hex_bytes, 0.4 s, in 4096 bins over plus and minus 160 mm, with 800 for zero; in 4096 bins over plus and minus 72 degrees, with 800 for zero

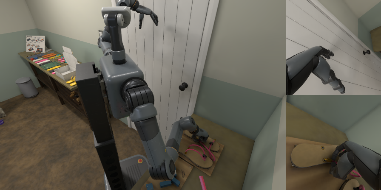R 351 828 608, 4 99 -11, 99 -2 17, 0, tips 18 36 108, 24 53 109, 6 45 63, -13 42 57. L 32 189 1116, 19 95 27, -98 19 2, 96, tips 17 13 122, 29 -106 123, 6 -107 125, -18 -107 121. Base. Camera 848, -2 58 81, 100 3 0

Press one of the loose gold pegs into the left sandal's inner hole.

7FC85B72F75757F729FFF8008008008008008008008008007FF80D802800800800800800800000800800800800800800800800800800800800800800800
